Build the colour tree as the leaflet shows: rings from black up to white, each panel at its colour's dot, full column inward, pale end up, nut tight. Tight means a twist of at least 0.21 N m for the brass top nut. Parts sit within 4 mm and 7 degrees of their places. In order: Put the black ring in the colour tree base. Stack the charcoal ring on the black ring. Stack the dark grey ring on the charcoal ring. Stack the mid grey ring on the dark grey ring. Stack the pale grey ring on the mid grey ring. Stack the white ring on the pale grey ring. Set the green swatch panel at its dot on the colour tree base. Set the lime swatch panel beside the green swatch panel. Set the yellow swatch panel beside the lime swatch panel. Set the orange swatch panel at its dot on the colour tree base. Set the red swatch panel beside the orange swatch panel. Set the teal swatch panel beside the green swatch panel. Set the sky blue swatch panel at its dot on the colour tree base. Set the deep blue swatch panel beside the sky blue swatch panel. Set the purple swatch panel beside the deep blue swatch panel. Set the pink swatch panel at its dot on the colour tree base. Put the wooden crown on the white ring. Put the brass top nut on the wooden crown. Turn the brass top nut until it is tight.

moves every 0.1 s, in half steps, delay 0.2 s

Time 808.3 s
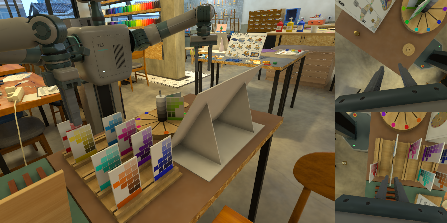C525 R422565380500600500571500430021e337504379 L540560503500600500400500499052e551490587

R500508502
R500520502
R500534502
R498542502
R498542502
R498538502
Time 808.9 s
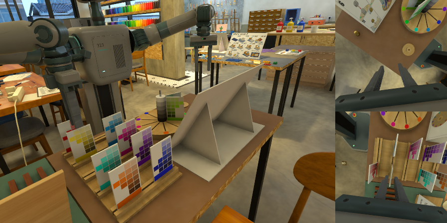C525 R422568380500600500571500430021e337505379 L540560503500600500400500499052e551490587

R500526502
R500518500
hold
hold
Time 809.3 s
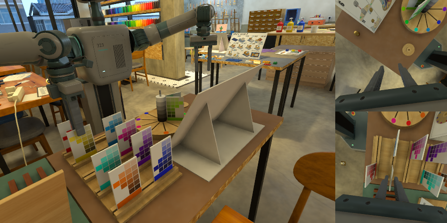C525 R422575380500600500571500430021e337508378 L540560503500600500400500499052e551490587

hold
R498498502500500500479
hold
hold
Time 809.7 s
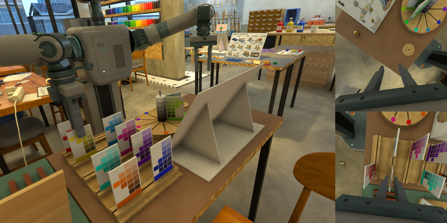C525 R422576380500600500571500430021e337508378 L540560503500600500400500499052e551490587

hold
R500498502
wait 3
R498490502
R498478502e500484502
R498444502
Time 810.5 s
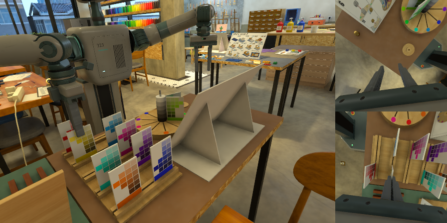C525 R422576380500600500571500430003e337508378 L540560503500600500400500499052e551490587

R500410502
R502374504500498500500
R508352508500494500500
R525346519500484500500e542434503
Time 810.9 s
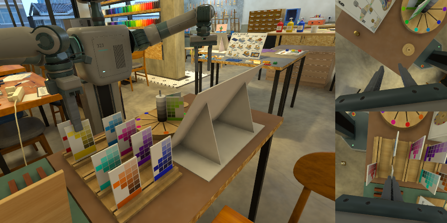C525 R422569380500600500571500430003e337505379 L540560503500600500400500499052e551490587

R547352535500470500500e568424502
R580382558500452500500e598426499
R608414577500436500500e624434499
R629452590500422500500e644448498
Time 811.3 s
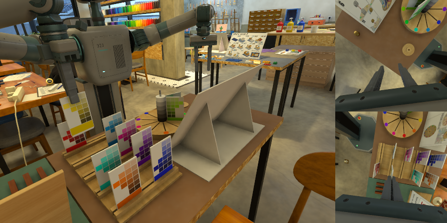C525 R425545382501600500577500436003e342495379 L540560503500600500400500499052e551490587

R639476598500414500500e656462502
R645492600500412500500e664472509
R645498602500410500500e667484517
R647498602500410498500e669490527
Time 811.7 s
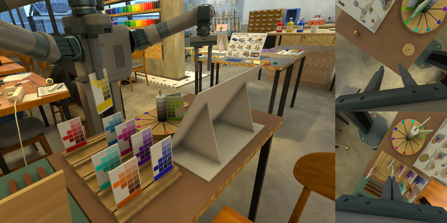C525 R445534395500600500596500471003e363485379 L540560503500600500400500499052e551490587

R649500600502410498500e667494537
R647500596502412498500
R641500592502416498500
R624500581500426498500
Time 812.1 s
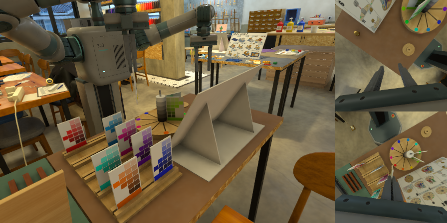C525 R469534411499600500598501522003e391482383 L540560503500600500400500499052e551490587

R602506567500438498500
R571526548500456498500
R545554531500472498500
R520590515500484498500e524550495
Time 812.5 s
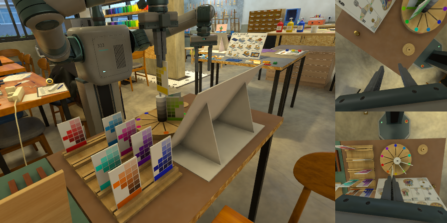C525 R491534425499600501579501562003e415483392 L540560503500600500400500499052e551490587

R504618508
R494628506500498498500
R490624506
R490604506
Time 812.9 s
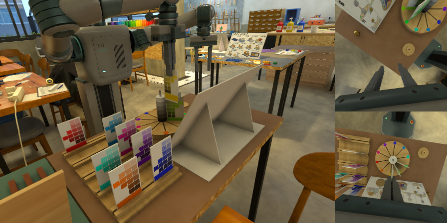C525 R497547429499600500570500572003e421490393 L540560503500600500400500499052e551490587

R492580504
R496552502
R496528500
R498512500
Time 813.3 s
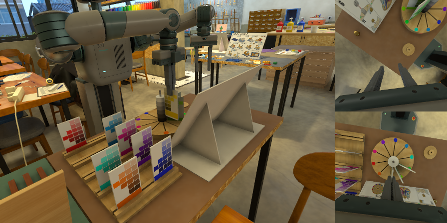C525 R496565430500600500570500571003e421500390 L540560503500600500400500499052e551490588

hold
hold
hold
R496498500
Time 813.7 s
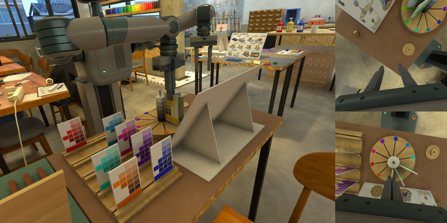C525 R496569430500600500570500571003e421503389 L540560503500600500400500499052e551490588

hold
R496500500
R496502498
R496506498
R496508498
R498510498
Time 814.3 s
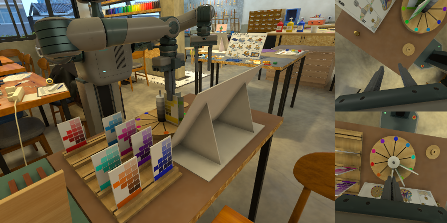C525 R496570430500600500570500571003e421503389 L540560503500600500400500499052e551490587

R498510498
R498510500
R496510500
R496510500
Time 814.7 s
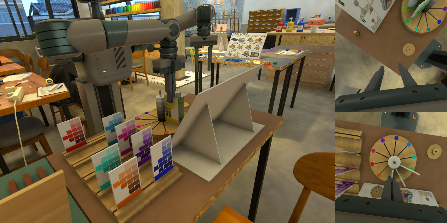C525 R496572429500600500570500571003e421504389 L540560503500600500400500499052e551490587

R496512500
R498512500
R498512500
R498508500
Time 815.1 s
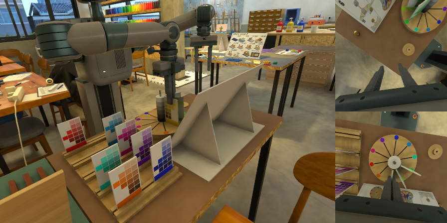C525 R496574430500600501570500571003e421505389 L540560503500600500400500499052e551490587

hold
hold
hold
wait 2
R496500498
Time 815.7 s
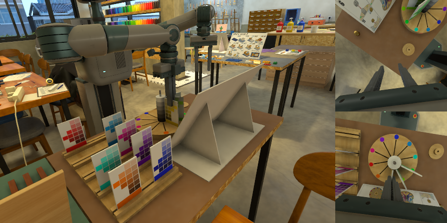C525 R496575430500600500570500571003e421506389 L540560503500600500400500499052e551490587

hold
hold
R496500498500500500515
hold
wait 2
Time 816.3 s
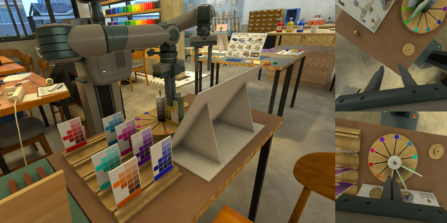C525 R496575429500600501570499571014e421507388 L540560503500600500400500499052e551490587

R496492502
R496482502
R496460500e500476504
R496432496500502500500e496458506
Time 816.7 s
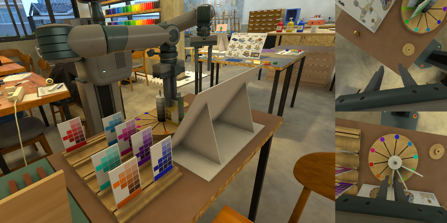C525 R496575429500600501570500571018e421507388 L540560503500600500400500499052e551490587

R491422480500508500500
R485432456500520500500
R474456423500536500500
R463476387500554500500
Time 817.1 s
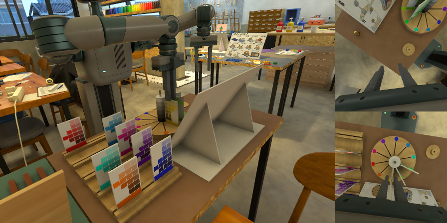C525 R496567428500600500571500571018e420501389 L540560503500600500400500499052e551490587

R454490357500568500503
R448496339500576500500
R445498331500580500500e421504468
R445498329498582500500
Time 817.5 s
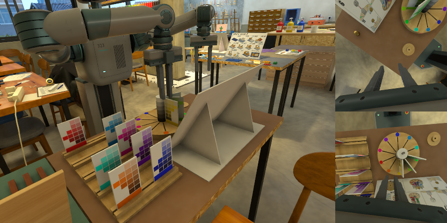C525 R491561413500600501587500550021e410499385 L540560503500600500400500499052e551490587

R445498327498584500500
R445498327498584500500
R443498328498582500500
R443500328498582500500
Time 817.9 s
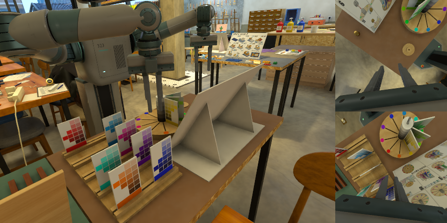C525 R483561385500600501600500506021e398500380 L540560503500600500400500499052e551490588

R445500333498580500500
R450498345498574500500
R458500369498564500500e514502504
R467504397496550500500
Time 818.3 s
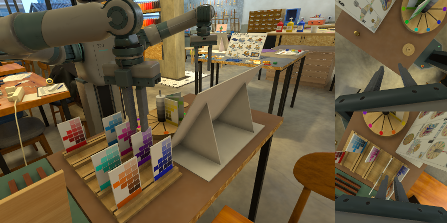C525 R474561356500600501592500460021e391501378 L540560503500600500400500499052e551490588

R476510431496534500500
R487516460496520500500
R494518482
R498514494
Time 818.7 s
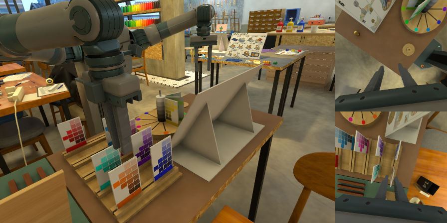C525 R468562337500600501574500433021e393502378 L540560503500600500400500499052e551490588

R498508500
hold
R498500502
hold
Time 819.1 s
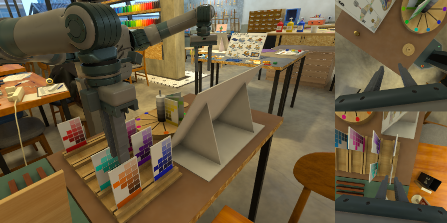C525 R467565335500600500571500430021e393503378 L540560503500600500400500499052e551490588

hold
hold
hold
R500496504
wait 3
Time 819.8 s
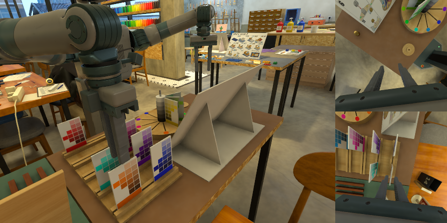C525 R467565335500600500571500430021e393503378 L540560503500600500400500499052e551490588

hold
R498510502
R500520502
R500534502
R500542502
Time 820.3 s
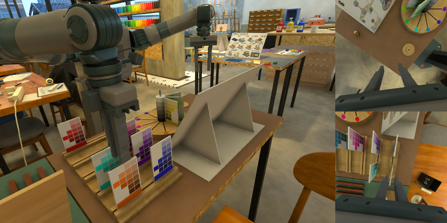C525 R468566335500600500572500430021e393503378 L540560503500600500400500499052e551490588

R500542502
R498538502
R498528502
R498518502
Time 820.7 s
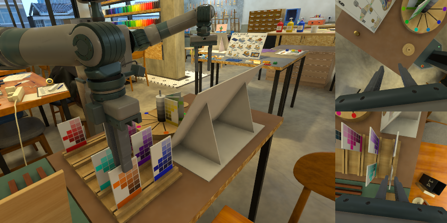C525 R468573335500600500572500430021e393507377 L540560503500600500400500499052e551490588

hold
hold
hold
R498498502500500500479
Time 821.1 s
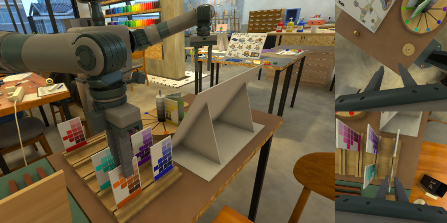C525 R468576335500600500571500430021e393509377 L540560503500600500400500499052e551490588

hold
hold
hold
hold
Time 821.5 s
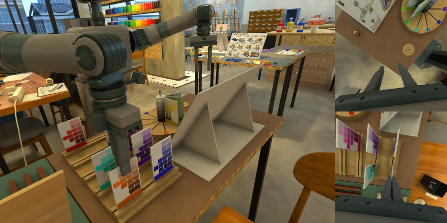C525 R468576335500600500571500430003e393509377 L540560503500600500400500499052e551490588

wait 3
R498490502
R498478502
R498444504500498500500
R500410510500496500500
R505374532500490500500
R512352558500484500500
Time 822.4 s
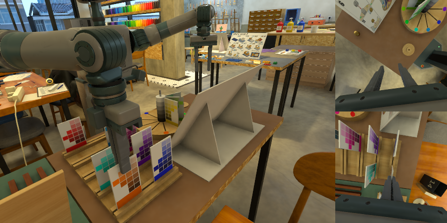C525 R468573335500600500572500430003e393507377 L540560503500600500400500499052e551490588

R521350597500472500500
R526362629500462500500
R530398653500454500500e504444516
R533432667502452500500e508454516
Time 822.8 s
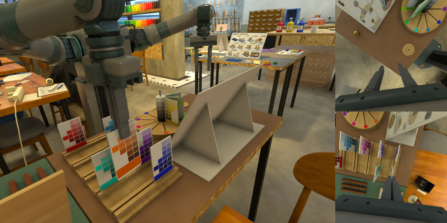C525 R470551343501600500577499436003e393497379 L540560503500600500400500499052e551490588

R533466673502450502500
R535486675502448502500
R535496675502448502500
R537500673504448500500
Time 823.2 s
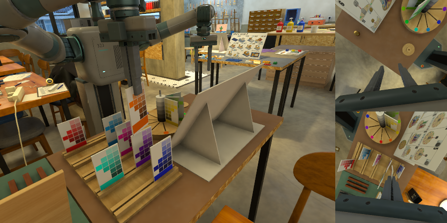C525 R475538369501600499591499459003e392488381 L540560503500600500400500499052e551490587

R537500669504448500500
R535500665504448500500
R532502651502454500500e567486530
R528504633502460500500
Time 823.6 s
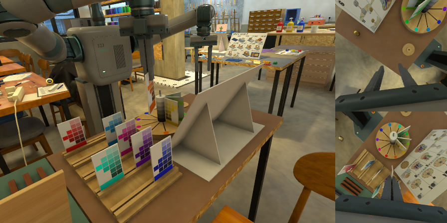C525 R482537396500600499599499487003e399486384 L540560503500600500400500499052e551490587

R521518601502470500500
R512538572502478500500
R505572542
R501602522502494500500
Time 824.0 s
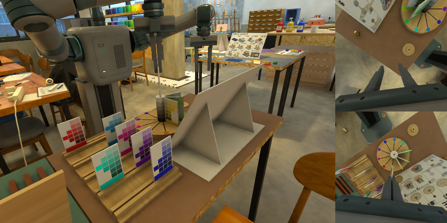C525 R487538419500600499599500511003e408484388 L540560503500600500400500499052e551490587

R498620514
R496622510
R494604508e508556488
R494580506
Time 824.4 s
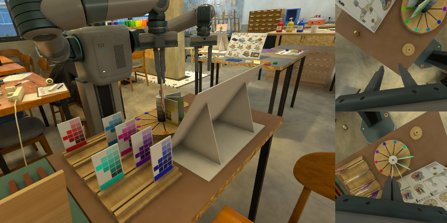C525 R488552424500600500599500516003e412491387 L540560503500600500400500499052e551490587

R496552502
R496530502
hold
hold
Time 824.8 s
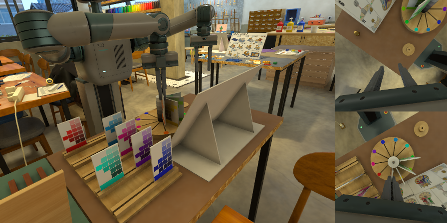C525 R488567426500600500599500517003e413499385 L540560503500600500400500499052e551490588

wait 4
R496498498
hold
hold
hold
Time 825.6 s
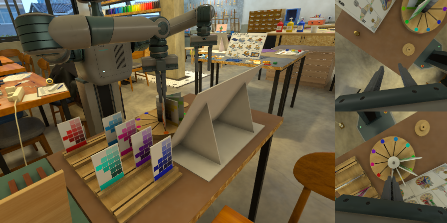C525 R488569426500600501599500517003e413500385 L540560503500600500400500499052e551490587

hold
R498500500
R498502498
R498504498
R496508498
R496510500
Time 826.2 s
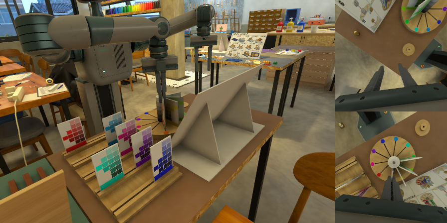C525 R488570425500600501599500517003e413501385 L540560503500600500400500499052e551490587

R496510500
R498510500
R498510500
R498512500500498500500
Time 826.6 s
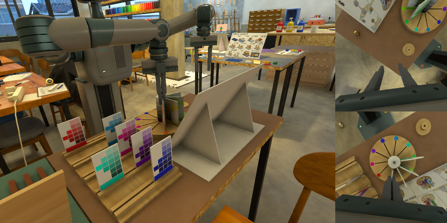C525 R488571425500600501599500517003e412502385 L540560503500600500400500499052e551490587

R498512500
R498512500
R498512500
R498508500
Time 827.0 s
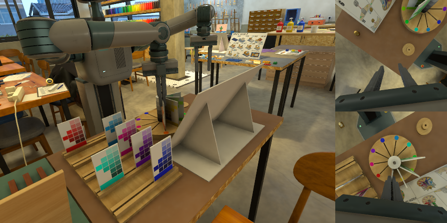C525 R488573425500600501599500517003e413503385 L540560503500600500400500499052e551490587

hold
hold
hold
R496500498500500498515
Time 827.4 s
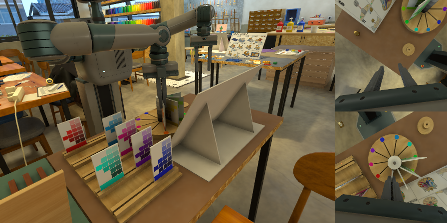C525 R488575425500600501598500517003e413504384 L540560503500600500400500499052e551490587

hold
hold
R498498500
R498496502
R498488502
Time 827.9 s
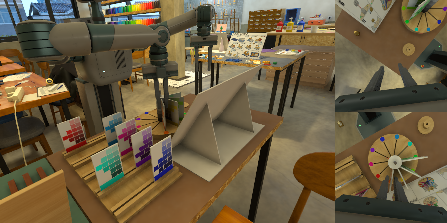C525 R488575425501600501598499517018e412504384 L540560503500600500400500499052e551490587

R496476500
R496452500500502500500
R492430498
R476428493500508500500
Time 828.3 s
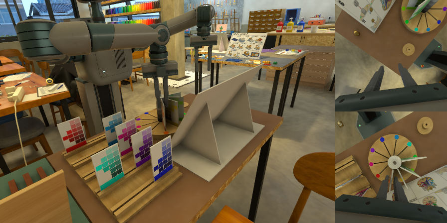C525 R488574425501600501598499517018e412503384 L540560503500600500400500499052e551490587

R454438483500514500500
R421462470500526500500e427474478
R393480459500534500503
R367492450500544502500
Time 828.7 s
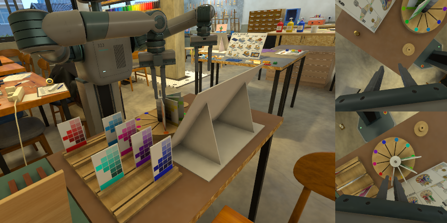C525 R485564424501600501599499514018e409498384 L540560503500600500400500499052e551490587

R352496446500548502500
R342498442500552502500
R340500442500552502500e331510479
R338500442500554502500e326514489
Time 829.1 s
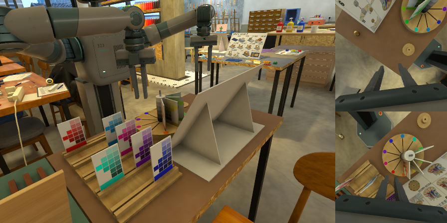C525 R466561417501600500600499492021e389496378 L540560503500600500400500499052e551490588

R340500442500554502500e324516501
R342498442500554502500
R344498444500552502500
R357500448500546502500
